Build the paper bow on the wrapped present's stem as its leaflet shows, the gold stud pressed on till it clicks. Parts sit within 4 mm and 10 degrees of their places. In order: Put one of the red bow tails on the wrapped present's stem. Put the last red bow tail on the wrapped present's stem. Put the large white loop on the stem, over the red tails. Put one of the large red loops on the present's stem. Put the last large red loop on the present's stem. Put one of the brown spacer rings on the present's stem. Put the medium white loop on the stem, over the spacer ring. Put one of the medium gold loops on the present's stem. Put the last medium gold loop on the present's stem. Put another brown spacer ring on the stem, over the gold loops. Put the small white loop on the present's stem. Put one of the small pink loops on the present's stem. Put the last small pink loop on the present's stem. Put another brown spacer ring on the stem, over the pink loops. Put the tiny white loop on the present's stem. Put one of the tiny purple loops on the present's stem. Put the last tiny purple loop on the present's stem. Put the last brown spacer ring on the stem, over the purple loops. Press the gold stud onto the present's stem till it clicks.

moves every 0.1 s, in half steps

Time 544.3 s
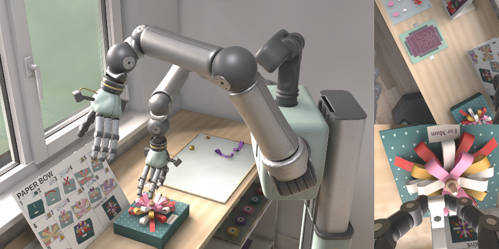C527 R473752625496600498455496411010t500485645i523587640m500512646r477586640e501655694 L438657530464591477447501585126t500576645i523426647m500426647r477426647e528596507

R517504436498488500500
R510508465498496500500
R506506485
hold
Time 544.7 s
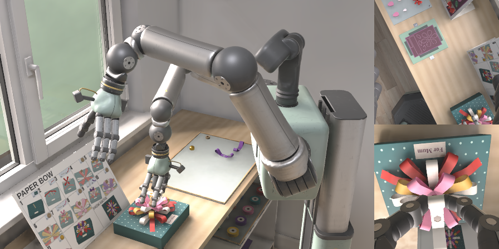C527 R474754619496600497458496409010t500485645i523587640m500512646r477586640e496655687 L438657530464591477447501585126t500576645i523426647m500426647r477426647e528596507

hold
hold
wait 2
R502500500
hold
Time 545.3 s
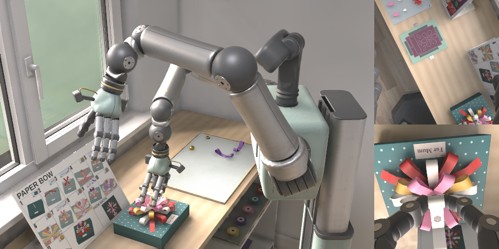C527 R474754619496600497458495410010t500485645i523587640m500512646r477586640e496655687 L438657530464591477447501585126t500576645i523426647m500426647r477426647e528596507

hold
hold
R502502500
R500506502500500498500
R500508504
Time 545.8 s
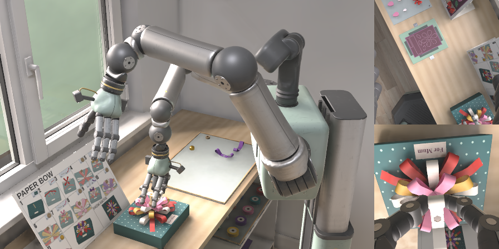C527 R474754619497600497458496410010t500485645i523587640m500512646r477586640e496656687 L438657530464591477447501585126t500576645i523426647m500426647r477426647e528596507

R500506504498498498500
R500508502
R502512500
R504512498
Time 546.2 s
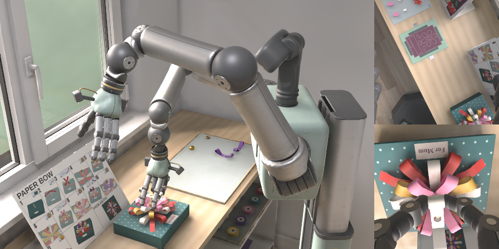C527 R474757620498600496458495409010t500485645i523587640m500512646r477586640e496657688 L438657531464591477447501585126t500576645i523426647m500426647r477426647e528596507

R504512498
R504510498
R504508500
R502504500
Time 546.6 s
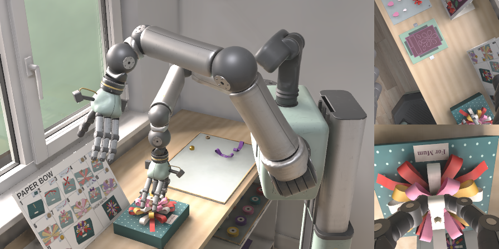C527 R474759619498600496458495409010t500485645i523587640m500512646r477586640e495659687 L438657530464591477447501585126t500576645i523426647m500426647r477426647e528596507

hold
hold
Rm500496499
Rt500501500m500499500
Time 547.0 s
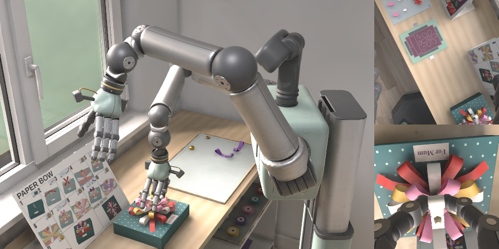C527 R474760619498600496458495409010t500485645i523587640m500512647r477586640e495659687 L438657530464591477447501585126t500576645i523426647m500426647r477426647e528596507

R502500500t500499500m500501500
hold
Rt500499500
Rt500498500m500501500
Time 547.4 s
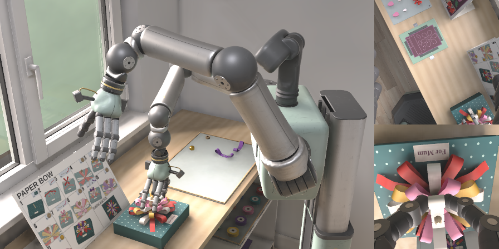C527 R474760619498600496458495409012t500483645i523587640m500513647r477586640e495659687 L438657530464591477447501585126t500576645i523426647m500426647r477426647e528596507

Rt500496500m500503500
Rt500493500i500505497m500509500r500505497
Rt500491500i500510494m500511500r500511493
Rt500492500i500511493m500510500r500513492
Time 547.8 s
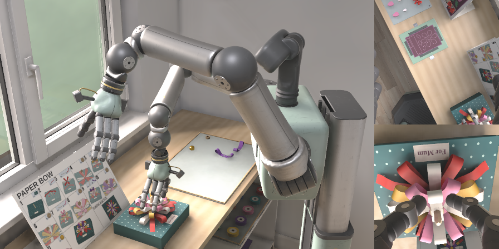C527 R474760619498600496458495409025t500478645i523591638m500520647r477591638e495659687 L438657530464591477447501585126t500576645i523426647m500426647r477426647e528596507

Ri500510493r500510493
Ri500506495r500506495
Rm500501500r500503497
Ri500503497
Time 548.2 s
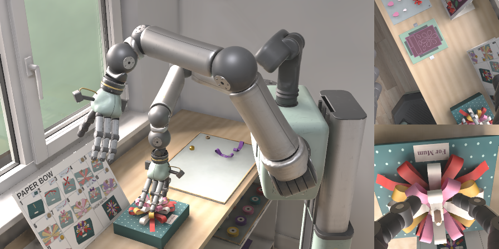C527 R474760619498600496458495409036t500473645i523600632m500526647r477600631e495659687 L438657530464591477447501585126t500576645i523426647m500426647r477426647e528596507

Rr500502499
hold
R502502500i500503497
R502506500
R502506500
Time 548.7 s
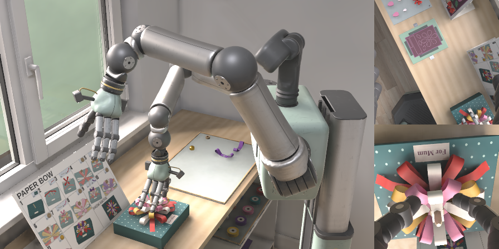C527 R474761619498600496458495409036t500472645i523600632m500526647r477603629e495660687 L438657530464591477447501585126t500576645i523426647m500426647r477426647e528596507

R502506498
hold
R502488500
R503472506
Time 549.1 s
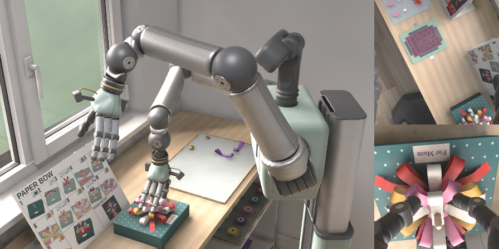C527 R474762619498600496458495409036t500472645i523600632m500526647r477603629e495660687 L438657530464591477447501585126t500576645i523426647m500426647r477426647e528596507

R499464532
R497464563e542478550
R494474597500502500500e562486572
R497490619e573502577
